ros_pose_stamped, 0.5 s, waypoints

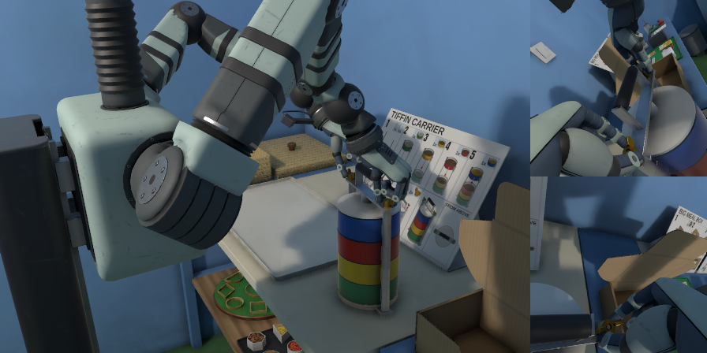R 483 -56 249, 4 24 -97, 63 -76 -17, 5, tips 12 27 105, 13 52 106, 5 37 61, -8 34 54. L 506 92 249, -4 -24 -97, -49 85 -20, 4, tips 18 -27 104, 13 -51 105, 6 -38 52, -8 -36 47. Base. Camera -81 -778 654, 38 85 -36, 90 -43 -6
right_pose: {position: {x: 0.4826, y: -0.0564, z: 0.2489}, orientation: {x: -0.936, y: -0.330, z: -0.057, w: 0.108}}
right_gripper: {position: 0.0051}
right_thumb: {thumb_x: 0.0116, thumb_y: 0.0268, thumb_z: 0.1051}
right_index: {index_x: 0.0128, index_y: 0.0524, index_z: 0.1058}
right_middle: {middle_x: 0.0054, middle_y: 0.0366, middle_z: 0.0609}
right_ring: {ring_x: -0.0083, ring_y: 0.0340, ring_z: 0.0537}
left_pose: {position: {x: 0.5056, y: 0.0919, z: 0.2488}, orientation: {x: 0.251, y: -0.960, z: 0.114, w: 0.048}}
left_gripper: {position: 0.0044}
left_thumb: {thumb_x: 0.0177, thumb_y: -0.0274, thumb_z: 0.1044}
left_index: {index_x: 0.0131, index_y: -0.0510, index_z: 0.1054}
left_middle: {middle_x: 0.0058, middle_y: -0.0376, middle_z: 0.0523}
left_ring: {ring_x: -0.0082, ring_y: -0.0357, ring_z: 0.0473}
base: {forward: 0.0000, left: 0.0000, turn_left: 0.000}

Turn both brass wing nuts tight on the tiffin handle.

right_pose: {position: {x: 0.4823, y: -0.0571, z: 0.2493}, orientation: {x: -0.936, y: -0.329, z: -0.057, w: 0.109}}
right_gripper: {position: 0.0148}
right_thumb: {thumb_x: 0.0120, thumb_y: 0.0203, thumb_z: 0.1049}
right_index: {index_x: 0.0121, index_y: 0.0602, index_z: 0.1057}
right_middle: {middle_x: 0.0054, middle_y: 0.0365, middle_z: 0.0609}
right_ring: {ring_x: -0.0083, ring_y: 0.0340, ring_z: 0.0548}
left_pose: {position: {x: 0.5059, y: 0.0918, z: 0.2491}, orientation: {x: 0.253, y: -0.960, z: 0.114, w: 0.048}}
left_gripper: {position: 0.0132}
left_thumb: {thumb_x: 0.0157, thumb_y: -0.0206, thumb_z: 0.1041}
left_index: {index_x: 0.0131, index_y: -0.0574, index_z: 0.1053}
left_middle: {middle_x: 0.0058, middle_y: -0.0366, middle_z: 0.0548}
left_ring: {ring_x: -0.0082, ring_y: -0.0347, ring_z: 0.0503}
base: {forward: 0.0001, left: -0.0001, turn_left: 0.000}
